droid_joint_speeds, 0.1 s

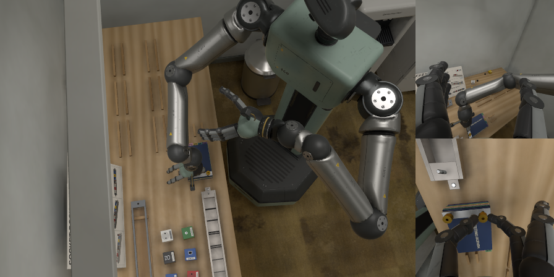R joints 50 26 -70 78 -81 -38 172, 516 -150 69, 4 -4 -100, 77 -64 6, 14, tips 0 -20 144, 23 93 137, 0 12 147, -23 89 139. L joints 74 36 -49 138 -50 -18 -160, 423 -107 622, 31 -92 -24, -94 -33 4, 126, tips 0 76 145, 23 -74 147, 0 -74 147, -23 -74 147. Torso joints 905. Base. Camera 793 204 1758, -25 -23 -94, -67 75 -1

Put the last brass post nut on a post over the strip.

[-0.04, 0.01, -0.02, -0.03, 0.08, -0.01, -0.07, 1.00, 0.000, 0.000, 0.000, 0.000, 0.000, 0.000, 0.000, 0.000, 0.000, 0.000, 0.000, 0.000, 0.00, 0.00, 0.00, 0.00, 0.00, 0.00, 0.00, 0.00, 0.000, 0.000, 0.000, 0.000, 0.000, 0.000, 0.000, 0.000, 0.000, 0.000, 0.000, 0.000, 0.000, 0.000, 0.000, 0.00]
